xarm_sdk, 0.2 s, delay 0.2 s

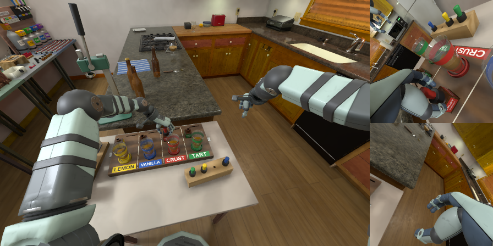R 637 -131 251, 0 0 -100, 100 1 0, 46, tips 12 10 104, 20 68 106, 6 68 106, -9 34 55. L 575 226 85, 0 0 -100, -22 98 0, 37, tips 13 -15 104, 19 -64 105, 6 -64 106, -8 -34 55. Base. Camera 135 19 642, 68 16 -71, 22 -98 0
right.set_servo_cartesian([637.2, -131.0, 250.7, -180.0, -0.2, 90.4])
right.set_gripper_position(482)
right.move_thumb(12.3, 10.0, 104.3)
right.move_index(20.0, 68.2, 105.6)
right.move_middle(5.8, 68.4, 105.8)
right.move_ring(-8.6, 33.7, 55.3)
left.set_servo_cartesian([575.0, 225.7, 85.1, 180.0, -0.2, -167.4])
left.set_gripper_position(388)
left.move_thumb(13.2, -14.6, 104.2)
left.move_index(19.4, -64.4, 104.9)
left.move_middle(5.6, -63.6, 105.5)
left.move_ring(-8.1, -33.9, 54.9)
base.move(0.0, 0.0, 0.0)

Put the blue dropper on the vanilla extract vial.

right.move_thumb(12.2, 10.0, 104.4)
right.move_index(20.0, 68.9, 105.6)
right.move_middle(5.7, 68.3, 105.8)
right.move_ring(-8.6, 33.8, 55.1)
left.set_servo_cartesian([574.7, 224.1, 90.2, 180.0, -0.2, -167.4])
left.move_thumb(13.4, -14.7, 104.3)
left.move_middle(5.2, -63.8, 105.0)
left.move_ring(-8.3, -34.1, 54.3)
base.move(-0.1, -0.1, 0.0)
